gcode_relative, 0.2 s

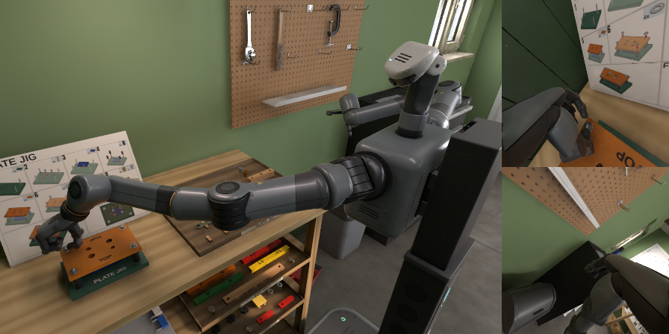R 475 -470 140, -5 -36 -93, 49 -82 29, 96, tips 17 -13 122, 29 106 123, 6 107 125, -18 107 121. L 568 774 77, 0 3 -100, -52 -85 -2, 8, tips 17 -29 108, 26 -64 109, 6 -44 74, -13 -40 67. Base. Camera -227 828 687, 64 -59 -49, -67 -74 1

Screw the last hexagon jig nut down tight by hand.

T2 G91 G1 X-0.4 Y1.4 Z0.8 A0.9 B-1.1 C-5.5 S11.1
